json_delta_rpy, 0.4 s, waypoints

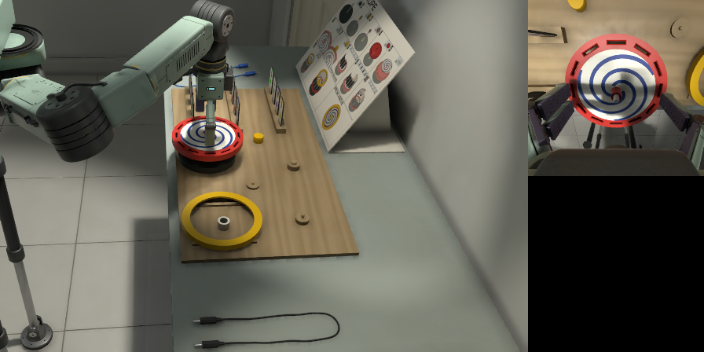R 615 -35 88, 0 0 -100, -1 -100 0, 120. Base. Camera 509 -1135 826, 17 77 -61, 99 -15 9

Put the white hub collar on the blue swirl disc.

{"arm": {"position": {"x": 0.5, "y": -15.6, "z": 45.7}, "rotation": {"roll": -0.1, "pitch": 0.1, "yaw": 0.0}}}
